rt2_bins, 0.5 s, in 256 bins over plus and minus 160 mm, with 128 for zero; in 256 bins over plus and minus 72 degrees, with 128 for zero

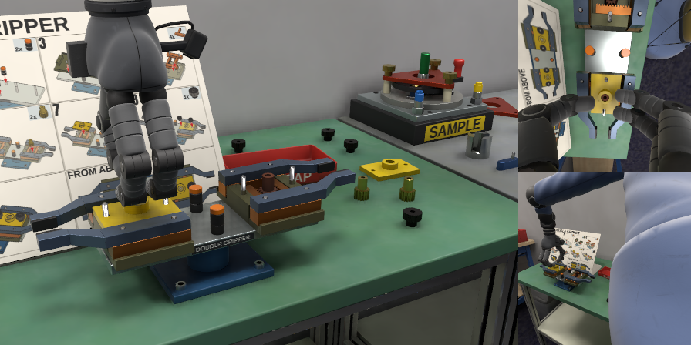R 666 194 118, 0 0 -100, -95 30 0, 28, tips 0 -26 159, 15 24 160, -15 25 160. Camera 179 495 362, 66 -65 -38, -70 -71 0

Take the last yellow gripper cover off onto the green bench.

0 127 128 114 128 128 128 208 128 128 128 128 128 128 128 128 128
